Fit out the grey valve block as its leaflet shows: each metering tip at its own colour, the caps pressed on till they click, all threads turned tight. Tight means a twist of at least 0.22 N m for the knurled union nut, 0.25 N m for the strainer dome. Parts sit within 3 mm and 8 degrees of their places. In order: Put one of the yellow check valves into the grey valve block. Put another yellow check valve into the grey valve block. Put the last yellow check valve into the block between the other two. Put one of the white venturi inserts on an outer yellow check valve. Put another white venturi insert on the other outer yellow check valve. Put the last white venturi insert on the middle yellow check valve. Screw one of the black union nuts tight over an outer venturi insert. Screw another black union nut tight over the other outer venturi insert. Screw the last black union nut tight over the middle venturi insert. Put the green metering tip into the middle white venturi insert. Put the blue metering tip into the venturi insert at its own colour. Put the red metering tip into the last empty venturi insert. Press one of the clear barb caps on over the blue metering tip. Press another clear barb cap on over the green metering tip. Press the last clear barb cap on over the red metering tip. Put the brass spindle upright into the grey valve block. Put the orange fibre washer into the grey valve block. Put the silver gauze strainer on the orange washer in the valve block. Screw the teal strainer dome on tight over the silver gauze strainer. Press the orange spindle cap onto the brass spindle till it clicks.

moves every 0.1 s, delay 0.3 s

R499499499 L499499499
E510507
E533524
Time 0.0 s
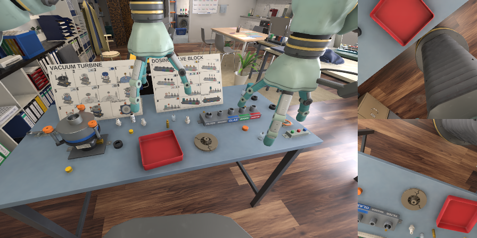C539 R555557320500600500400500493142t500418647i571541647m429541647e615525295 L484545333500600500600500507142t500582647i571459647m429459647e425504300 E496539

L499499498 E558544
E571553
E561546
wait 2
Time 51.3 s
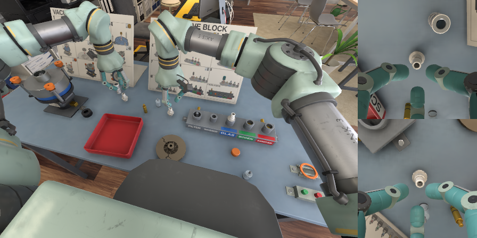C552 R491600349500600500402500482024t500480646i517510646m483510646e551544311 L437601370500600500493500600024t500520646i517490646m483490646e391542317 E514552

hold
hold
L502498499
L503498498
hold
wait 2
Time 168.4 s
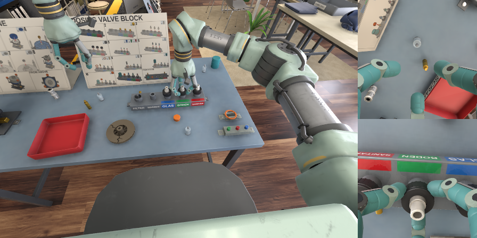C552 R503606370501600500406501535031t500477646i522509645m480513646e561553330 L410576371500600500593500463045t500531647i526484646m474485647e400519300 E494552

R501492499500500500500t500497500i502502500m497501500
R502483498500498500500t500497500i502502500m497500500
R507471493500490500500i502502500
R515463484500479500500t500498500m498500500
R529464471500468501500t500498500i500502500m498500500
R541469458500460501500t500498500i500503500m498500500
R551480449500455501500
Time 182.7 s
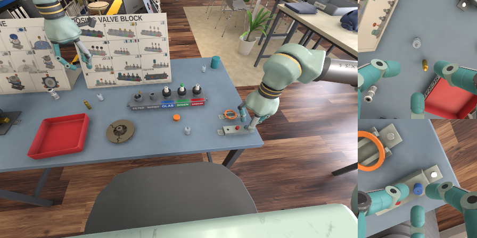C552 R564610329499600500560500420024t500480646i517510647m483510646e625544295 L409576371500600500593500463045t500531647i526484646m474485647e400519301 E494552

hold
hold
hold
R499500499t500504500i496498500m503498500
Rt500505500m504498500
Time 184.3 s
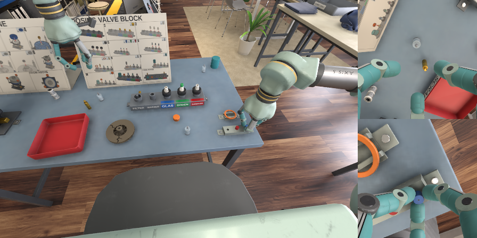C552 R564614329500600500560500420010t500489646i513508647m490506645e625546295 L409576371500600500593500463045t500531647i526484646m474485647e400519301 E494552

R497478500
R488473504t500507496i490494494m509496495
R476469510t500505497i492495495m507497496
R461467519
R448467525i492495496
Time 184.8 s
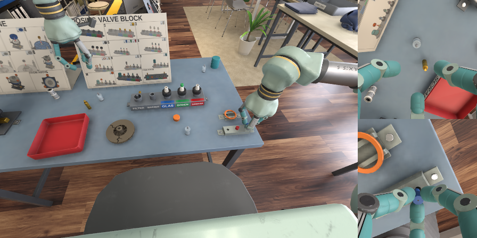C552 R563610329499600500560500420008t500489645i511506646m490506645e625545295 L409576371500600500593500463045t500531647i526484646m474485647e400519301 E494552

R440469529
R435472530
R434474531
R433477531
R433478532
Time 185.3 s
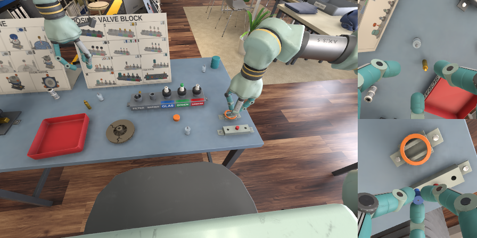C552 R547598337500600500560500420008t500488645i512506646m490506645e614538307 L409576371500600500593500463045t500531647i526484646m474485647e400520301 E494552

R432480532
R432482533m506496497
R432484533
R432487533t500507497i490495495m508495496
R433490532t500508496i489494494m510494494
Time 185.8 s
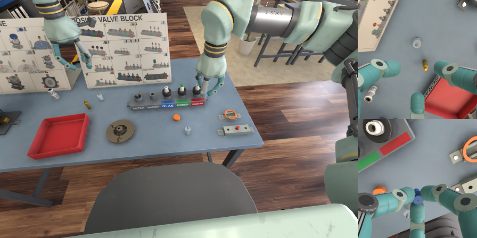C552 R521590350500600499560500420008t500488645i512506646m490506645e589532321 L409576371500600500593500463045t500531647i526484646m474485647e400519300 E494552

R438494530t500509495i488493493m511494493
R445499527501500500500t499509496
R459505520
R472509513t499509496
R486508507
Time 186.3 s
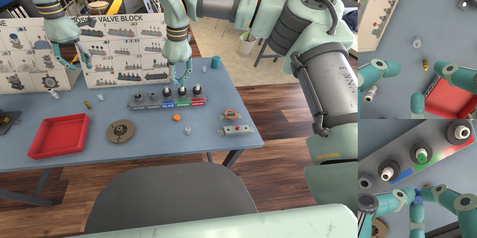C552 R495586363500600499560499420008t500489645i511506646m490505645e559529328 L410576371500600500593500463045t500531647i526484646m474485647e401519300 E494552

Rt499506497i492495496m506496496
Rt499506497
Rt499506497
Rt499506497
R501499498
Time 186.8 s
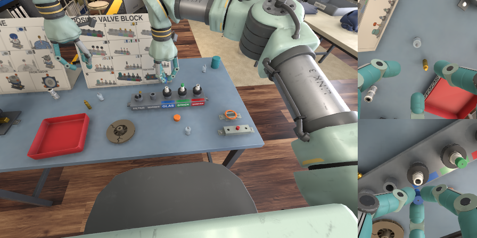C552 R486589368500600500560500420008t500489645i511506646m489505645e545531328 L410576371500600500593500463045t500531647i526484646m474485647e401519300 E494552

R501500498
R501504499
R502509499
R502512499
R502513499t499506497i493495496m508495496
R501512499
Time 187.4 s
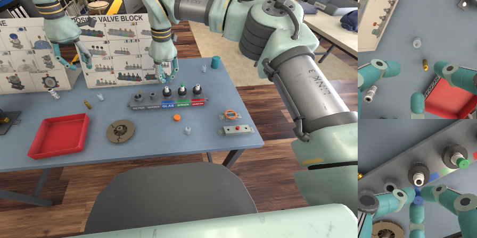C552 R486590368500600500560500420008t500489645i511506646m489505645e545531328 L410576371500600500593500463045t500531647i526484646m474485647e401519300 E494552

R501510499
R501509498
R501508498
R501509498t499507497i492494496m509495495
R501509499t499508496i490494495m510494494
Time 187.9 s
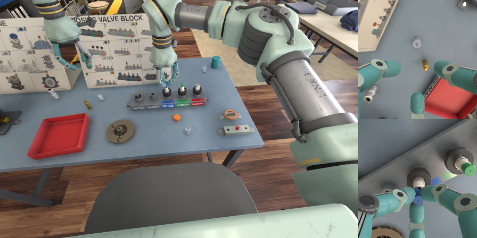C552 R486594368500600500560500420008t500489645i511506646m489505645e545534329 L410576371500600500593500463045t500531647i526484646m474485647e401519300 E494552

R501509499t499509496i489493494m511493494
Rt499508496
Rt499508496m510493494
Rt499508496
Rt499508496
Rt499507497m510493495
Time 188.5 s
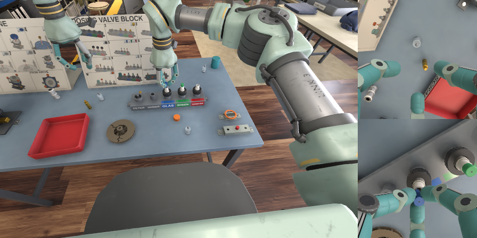C552 R486595369500600500560501420007t500490644i511506646m490506644e545535329 L409576372500600500593500463045t500531647i526484646m474485647e401520301 E494552

Rt499507497
R501503498t499507497
R501498498t499508497
R501495499t499508496
R501492499t499508496m511493494
Rt499508495m512493493
Rt499507496i491495495m510494494
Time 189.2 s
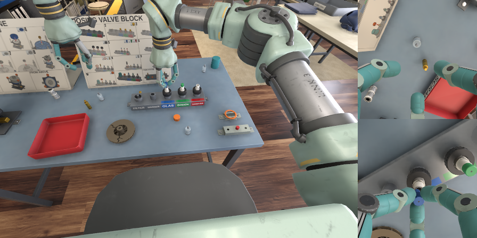C552 R486595368500600500560500420007t500489645i511506646m490505645e545535329 L410576371500600500593500463045t500531647i526484646m474485647e401520301 E494552

Rt499505498i493496497m507495496
R502497498t499505498
Rt499506498
Rt499506497
hold
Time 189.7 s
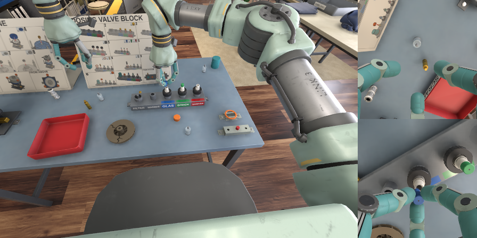C552 R486593368500600500560500420008t500489645i512506647m490505645e545534329 L410576371500600500593500463045t500531647i526484646m474485647e401519300 E494552

hold
R502498498
hold
R503499498
R502499498
hold
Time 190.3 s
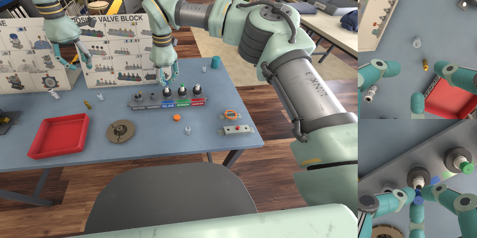C552 R486593368500600500560500420008t500489645i512506647m490505645e545534328 L410576371500600500593500463045t500531647i526484646m474485647e401519300 E494552

hold
R501500499
R501502500
R501504500
R501506499
R501507498
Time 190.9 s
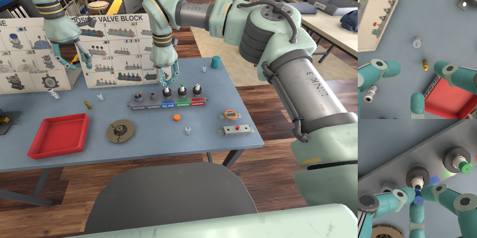C552 R486593368500600500560500420008t500489645i512506647m490505645e545534328 L410576371500600500593500463045t500531647i526484646m474485647e401519300 E494552

R502508498
R502508499
R502509499t499507497i490494495m509493495
Rt499507497i489493494m510492494
Rt499508496i488493493m511492493
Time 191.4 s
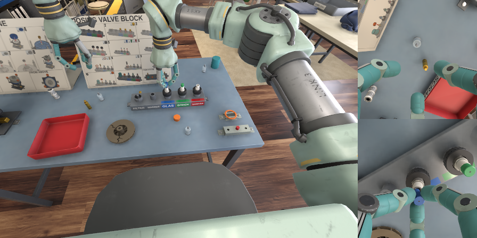C552 R486595368500600500560500420008t500489645i512507647m490506645e545535329 L410576371500600500593500463045t500531647i526484646m474485647e400519301 E494552

Rt499507496m510493494
R500507499t499507497m509493495
Rt499507497
hold
R500506499
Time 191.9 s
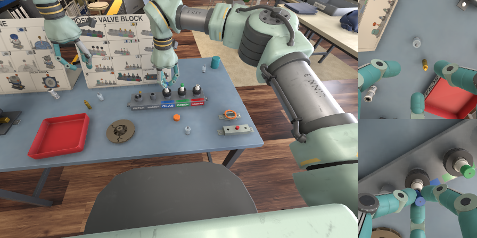C552 R486595369500600500560500420007t500490644i512507647m490506644e545535329 L409576371500600500593500463045t500531647i526484646m474485647e401520301 E494552

R500502499t499506497
R500497499
R500493499t499507497
R501491498t499507497m510492494
R501491498
